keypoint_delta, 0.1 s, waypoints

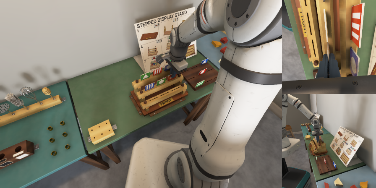R 165 535 472, 6 100 4, -47 0 89, 1. Camera 673, 0 83 55, 100 0 0

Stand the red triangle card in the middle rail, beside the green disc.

R506506505489500497493500489
